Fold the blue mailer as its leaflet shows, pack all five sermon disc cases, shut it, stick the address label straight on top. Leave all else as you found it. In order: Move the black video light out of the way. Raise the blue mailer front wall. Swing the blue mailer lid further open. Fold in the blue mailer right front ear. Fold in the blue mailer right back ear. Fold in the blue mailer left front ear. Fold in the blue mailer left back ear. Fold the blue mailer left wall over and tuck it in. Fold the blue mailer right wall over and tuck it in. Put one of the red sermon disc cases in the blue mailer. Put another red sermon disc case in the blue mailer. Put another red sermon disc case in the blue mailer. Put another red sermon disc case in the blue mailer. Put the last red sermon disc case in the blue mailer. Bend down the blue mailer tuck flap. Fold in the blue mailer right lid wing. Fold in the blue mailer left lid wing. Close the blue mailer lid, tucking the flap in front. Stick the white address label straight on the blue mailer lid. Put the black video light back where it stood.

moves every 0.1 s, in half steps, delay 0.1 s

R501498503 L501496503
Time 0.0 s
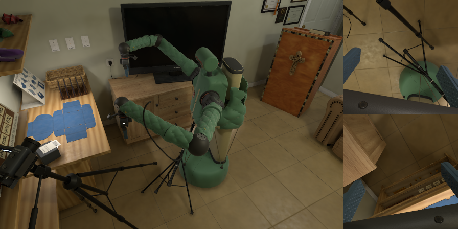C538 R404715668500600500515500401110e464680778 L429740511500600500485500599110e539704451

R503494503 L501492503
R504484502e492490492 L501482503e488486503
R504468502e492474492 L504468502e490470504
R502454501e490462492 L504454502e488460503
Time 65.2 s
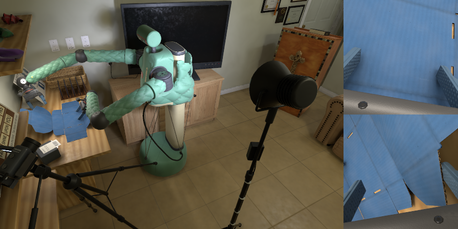C538 R238756599544585470410541484109e300690709 L302784608439573469454500589110e391718515

R515484506
hold
hold
hold
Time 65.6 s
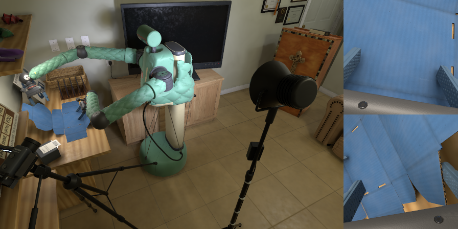C538 R242751601540587471409536482109e300686715 L302784608439573469454500589110e391718515

R526484511499496508500
R548470525499492519500
R565460536496490524500e508452575
R572460539495490528500e512450581
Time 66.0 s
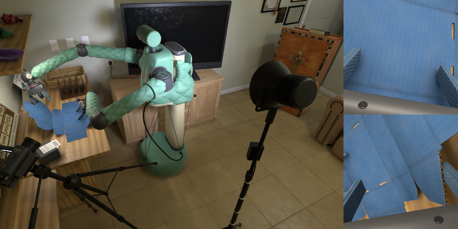C538 R246749604535589471407530479109e300682722 L302784608439573469454500589110e391718515

R578462542495490528500
R581470545494488524500
R584472548496484516500
R584476553499482508500
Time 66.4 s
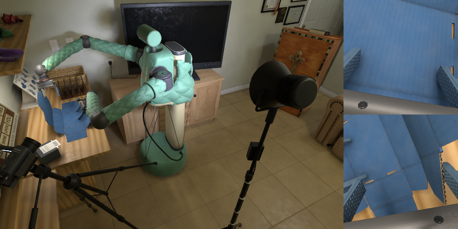C538 R262741612519593470405510471109e304671743 L302784608439573469454500589110e391718515

R585484560499480502500e517496563
R586494564501480498500e517502562
R586508558e516510559
R586518547501502498500e516510550
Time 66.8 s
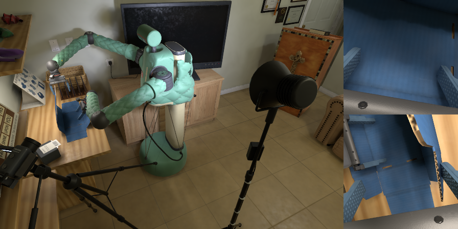C538 R279738625519594471409505458109e309669759 L302784608439573469454500589110e391718515

R581526539e514508543
R580534538
R572542535
R561544530
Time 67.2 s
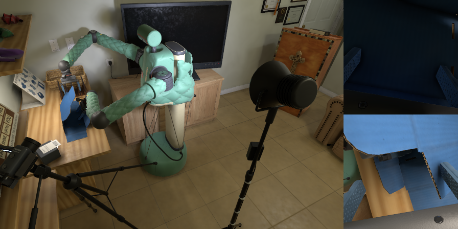C538 R296744634518594471409505459109e313670771 L302784608439573469454500589110e391718515

R536528517
hold
hold
hold
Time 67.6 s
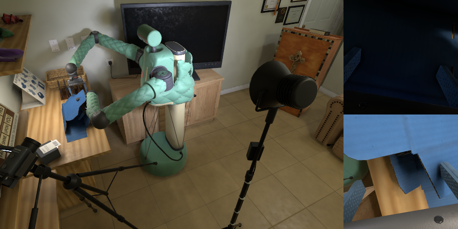C538 R304750638519594471409506459109e314673776 L302784608439573469454500589110e391718515

R470474483e490490476
R437450469e484484456 L503524499504500495500
R419442460e480482444 L502526496510500482500
R415454460e478490439 L502528496515500469500
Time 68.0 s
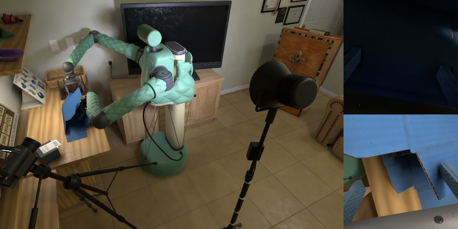C538 R297745635519594471409506459109e313671772 L302784608439573469454500589110e391718515

R410462462e478496439 L502528496520500463500
R407468468500502500500e478500439 L501528498521500461500
R405478478500508500500 L503528499518500467500
R402486489500514500500 L503524499516500472500
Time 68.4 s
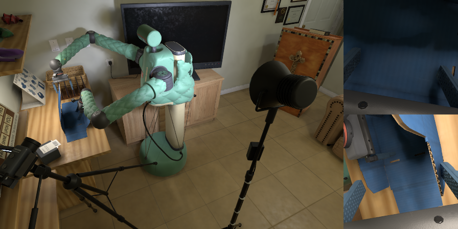C538 R279737628520594471409507459109e310669762 L302784608457588478454500589110e392716514

R415498516502514501500 L503506499511500479500
R441504536501508503482 L502490494509500484500
R502524542505498509500e504506517 L501484461509500484500e515494485
R562544539512490514463e508500523 L503484425510500480500e532494470
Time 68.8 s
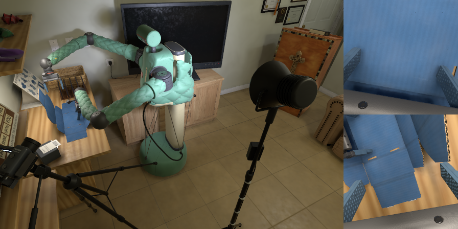C538 R260737630518594470406507466109e308671759 L302784607472595486455500589110e392717514

R594556533515486515500e507500520 L505488405512500477500e539498464
R598560530515484515473e505504515 L506494403515500474500e534504471
R591558527512480514500e501506507 L501494405515498474500
R585552520510476513484 L499498415512500477500
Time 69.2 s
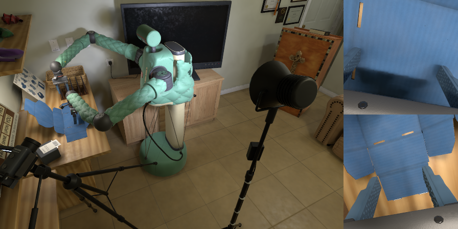C538 R276748637510597480409501459054e311669766 L302782590488599494455500589110e400715506

R580540512507470514500 L501508446506500485500
R578534505505466515484 L503516477
R576528499503462514500 L503516497
R570524499503464512500e493500482 L503514499500500500500
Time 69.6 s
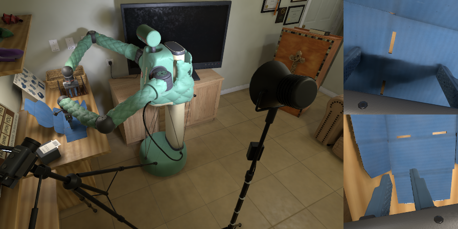C538 R292757640503599486420495441021e312670768 L302784578500600500454500589110e404716503

R546514498503476508500 L504518500
L505522498
L505524498
hold
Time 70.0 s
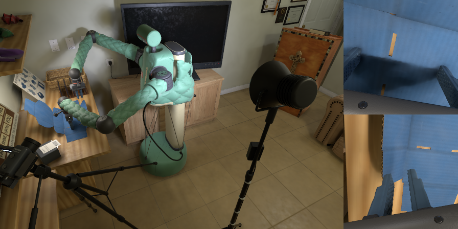C538 R302761640499599488432491427022e311669767 L302785578499600500454500589110e404717504

hold
hold
R521502472497518492528
R539506443494538484540
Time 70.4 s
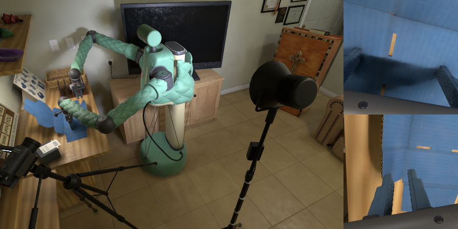C538 R301761640500599488432491428022e311669766 L302785578500600500454500589110e404717504

R547512431493546480540
R542518437493542480540e479516446
R525538450495526487528
R508554464498512495500
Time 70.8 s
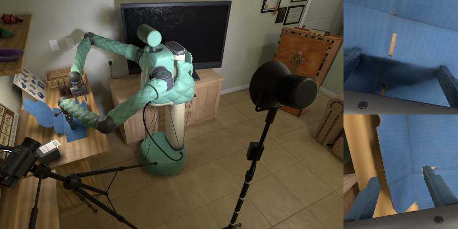C538 R309764628508598483413499450070e307672757 L302785578500600500454500589110e403717504

R487540473498502499500
R471506477497500501500
R458482476
R450478475e493498469
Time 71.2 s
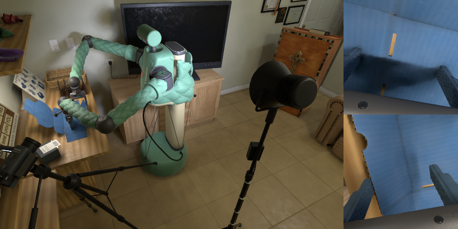C538 R308771621510598481411500455080e305676751 L302785578500600500454500589110e403717504

R447490471
R447502471
R451516473502500501500
R454522476
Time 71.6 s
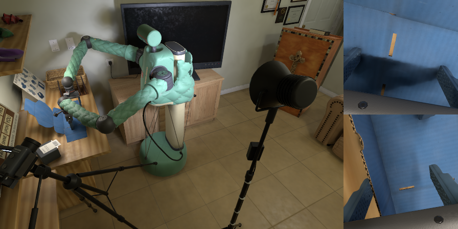C538 R297769616510598481411500455080e304676746 L302785578500600500454500589110e403717504

R462526477
R468528482
R478528486
R486520492
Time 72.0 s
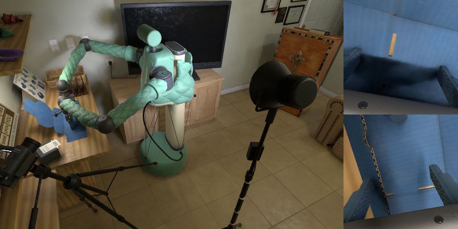C538 R288775612511598482411501455080e302680740 L302785578500600500454500589110e403717504

R502498501e500500496
R516476513498500506486e504484510
R529460529499492508500
R535454545501484507475
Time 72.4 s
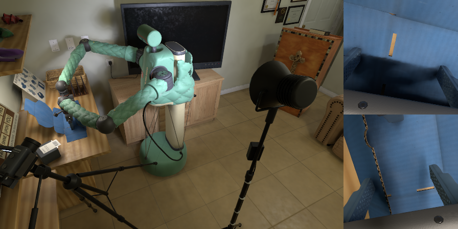C538 R288774612511598482411502455080e302679740 L302785578500600500454500589110e403717504

R539454551501482507500
R538454553501480507464
R534462564503474512500
R528472568506470516500e517478546
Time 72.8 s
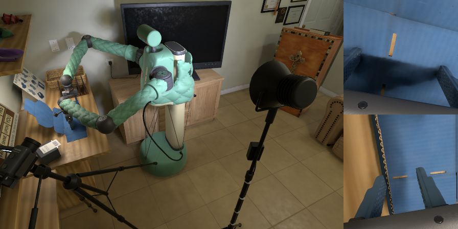C538 R295766622508598484417497445033e305674751 L302785578500600500454500589110e403717504

R519484547506480511500
hold
L505524498
hold
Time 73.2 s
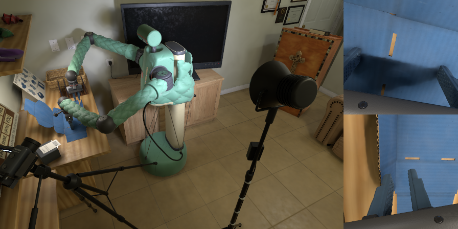C538 R299762632502599487426493433022e308670759 L302785578500600500454500589110e404717504

hold
R516498524503486508492
R528500547506474516486
R533500560507468520500
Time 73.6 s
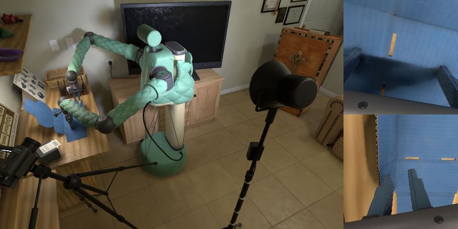C538 R300762633501599488428493431022e309670760 L302785578500600500454500589110e403717504

R532500557507468520493
R533500555507468518500e515496537
R530508552507466518500e514500534
R515544530505466513500e501516509
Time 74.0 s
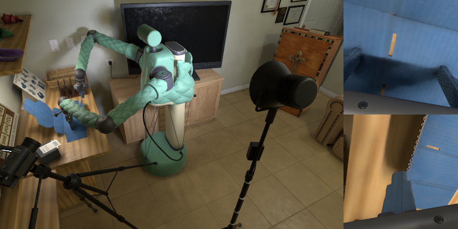C538 R306763645489599492448487416000e312669770 L302785578500600500454500589110e403717504

R496576505506464507500e484532480
R462568482507462503500e477528458
R435536468507462503500e478514454
R427510463506462500500e481506453
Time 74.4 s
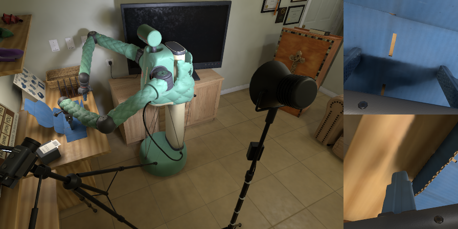C538 R305774648485599492472488405000e311672769 L302785578500600500454500589110e403717504

R435500464507464499500e483502454
R455504468508472497500e483502452
R473500471508478497500
R485490468506480496500
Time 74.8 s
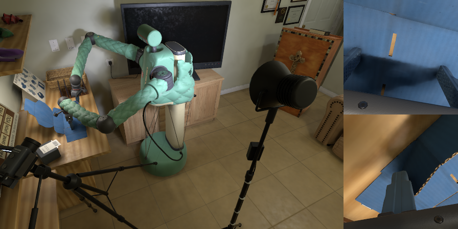C538 R292775641488599493497493400000e308672761 L302785578500600500454500589110e403717504

R490488461504480495500
R504484445504474495500
R517484433507466494500
R540490430508464490500e482500419
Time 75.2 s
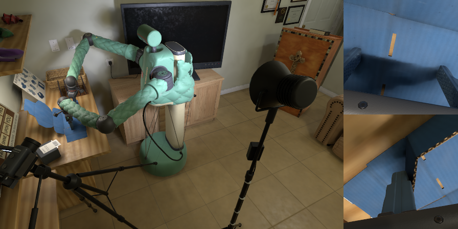C538 R289774634492600496513497401000e306671752 L301785578500600500454500589109e404717504

R557500437508464486500e483506421
R569514455505466487500e486516435
R567520474504470491500
R517488490501482498500
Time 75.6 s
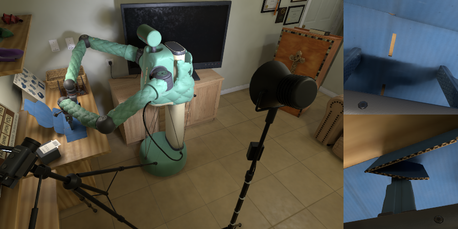C538 R300774621501600501538500408000e303671738 L301785578500600500454500589109e403717504

R463444495498492504500
R431416504
R424420509499500502500e507478518
R407452509498502506500e503492508
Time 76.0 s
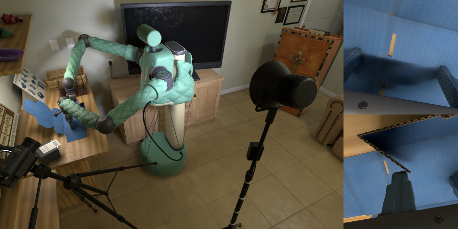C538 R296766620500600501546500411000e304669738 L301785578499600500454500589109e403717504

R395490501496502509500e496514494
R390514497496500509500e491528481
R387516496495500511500e490528476
R389516497495500511500e489530474
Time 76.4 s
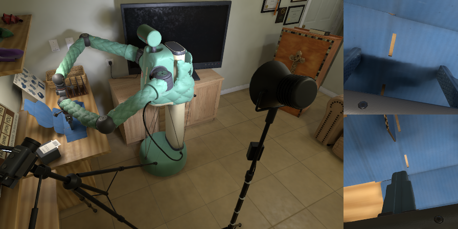C538 R275762621496600498546500411000e304669740 L301785578499600500454500589109e403717504

R389516497495500511500e489532469
R389516497494500510500e489532465
R398520496495500511500e489540465
R436536497496500509500e489542469
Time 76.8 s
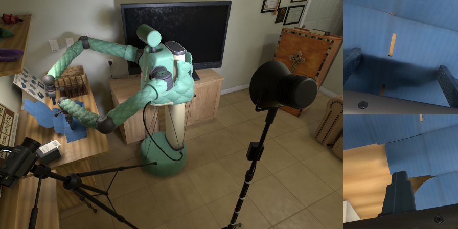C538 R251765620490599495546500411000e302673736 L301785578499600500454500589109e404717504

R483558495e490542472
R504566495e491542475
R512564497e491542475
R526522500e497518492
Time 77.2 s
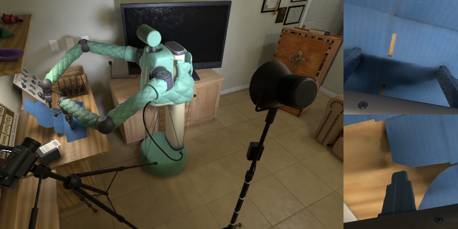C538 R243776620486599493546500411000e301679733 L301785578499600500454500589109e404717504

R543476505e502488505
R560454512498500499500e505482524
R566454513497500497500e507486531
R565462510495500496500e505492528
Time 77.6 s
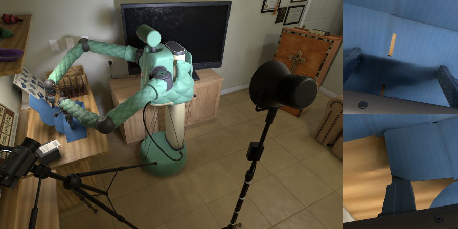C538 R249775622485599493545500411000e302677737 L302785578499600500454500589109e404717504

R559468503493500495500e505494524
R554476490492500494500e503500514
R549484475492500494500e498506495
R546496457e493508469
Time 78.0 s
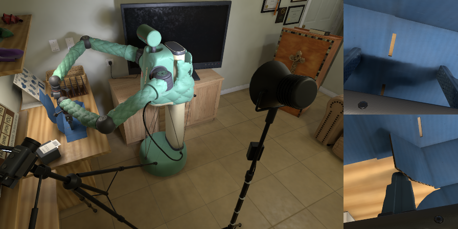C538 R261768622488599488545494411000e304674744 L302785578499600500454500589109e404717504

R541504444e489508443
R530516434506500502500e487512423
R516528431509500504500e486512403
R503544432511500505500
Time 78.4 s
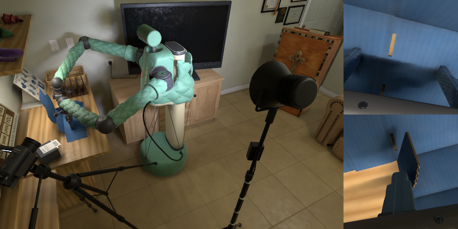C538 R269769612489599487545493411000e302674736 L302785578499600500454500589109e404717504

R494540443509500504500
R504494484509498493500
R519438527511498483500
R517400548511500479500
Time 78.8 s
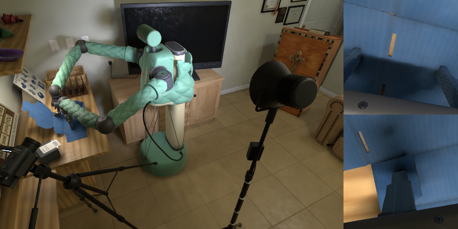C538 R269775602489599495546500411000e301676721 L302785578500600500454500589109e403717504

R512402540508500482500e507470518
R503432523505500489500
R501472507
hold
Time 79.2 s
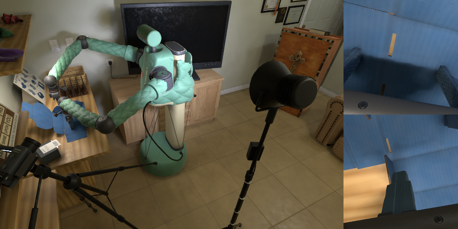C538 R272758609501600500546500411000e303668727 L302785578499600500454500589109e404717504

hold
hold
hold
hold
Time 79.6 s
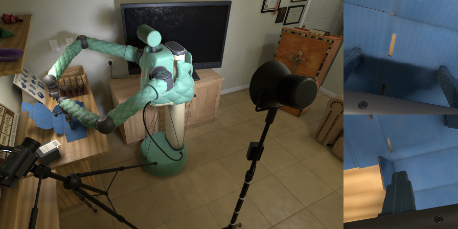C538 R271757609501600501546500411000e303668727 L302785578499600500454500589109e403717504

R504498502
hold
hold
hold
R535504515500500500540
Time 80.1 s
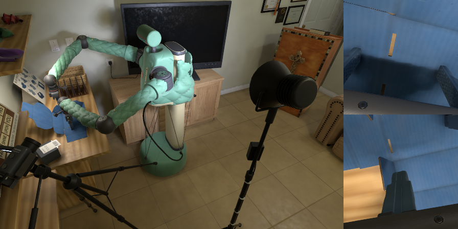C538 R272758610501600501546500411000e303668728 L302785578499600500454500589109e403717504

R568512529500500500540
R582516537499500502540
R578516535499500502540e503500525
R552510522500500500540
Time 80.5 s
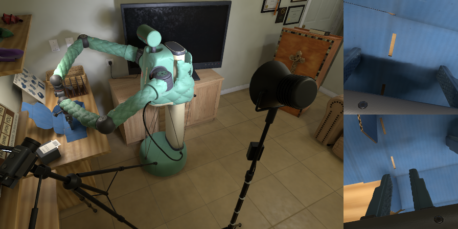C538 R282760615501600500546500411036e303668734 L302785578499600500454500589109e403717504

R521508507500500500540
R503540499501500498534
R501574498
R501594498
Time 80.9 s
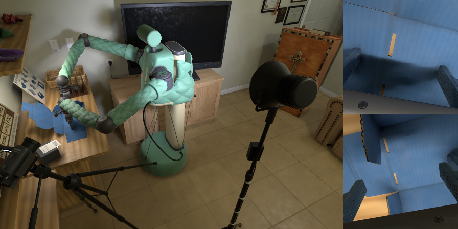C538 R289764617500600500546500411110e303669736 L302785578499600500454500589109e403717504

R503590499e487552473
R502564501e492532477
R502536501e494524482 L506518500
R502520501 L504482500
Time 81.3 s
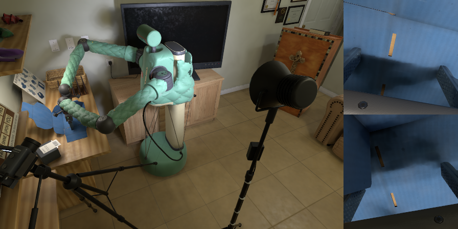C538 R289782617501600500546500411110e301677733 L302785578500600500454500589109e403717504

R502512501 L507440499500500500478
R504512502 L526410494498500504500e513460484
R506522502 L550410489497500507460e532454470
R506524502 L566420487496500509460
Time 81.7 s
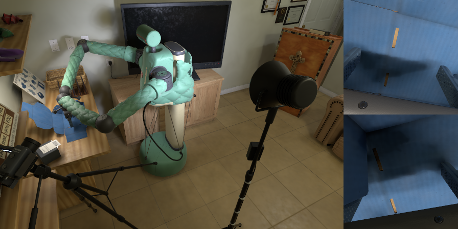C538 R289785617501600500546500411110e301678732 L303776577499600499454500589110e405712502

L572432489496500509460
L582458500495500507472
L593484511495500507472
L598500520497500507500e551506472
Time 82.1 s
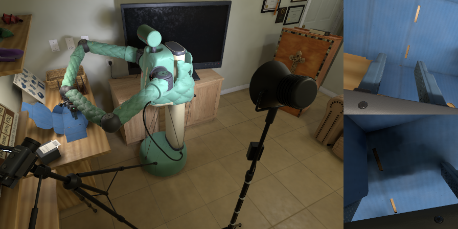C538 R288785617500600500546500411110e301679732 L319762575492600496454500589042e417705493

L602502521497500507479e550500473
L600502520497500507500
L592510519495500507500
L556546511
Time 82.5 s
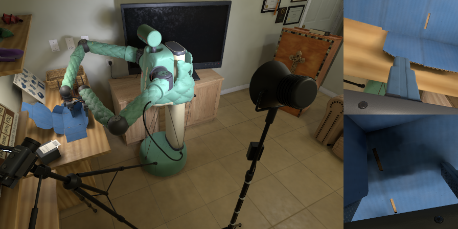C538 R288785617500600500546500411110e301679732 L339762579486599493454499589000e428705487

L514578502
L475564487e494532504
L457532478e490510504
L451508473
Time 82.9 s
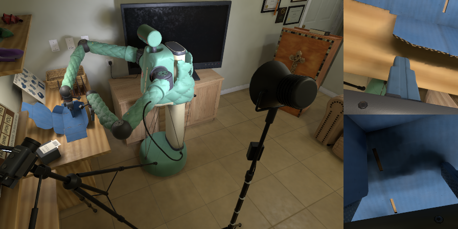C538 R288785617500600500546500411110e301679732 L344774579485598492454500589000e431711486

L451506473
L443502470501500498500
L439502470502500496500
L433500483503500493500
